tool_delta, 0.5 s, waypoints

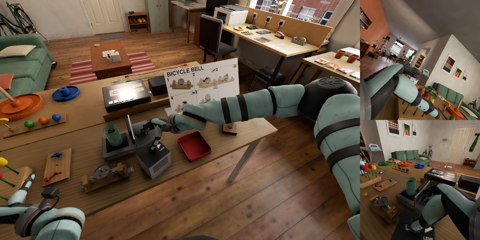R -109 421 303, -54 76 -36, -54 2 84, 63, tips 12 1 104, 18 77 105, 3 77 105. L -435 381 131, -60 8 80, 78 29 55, 81, tips 13 10 103, 18 -89 104, 3 -89 105. Base. Head -6 38. Camera 591, 1 72 69, 100 -2 0

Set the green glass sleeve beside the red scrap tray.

R555640537476505524501t500499500i500500500m501501500 L499499501 B500500500
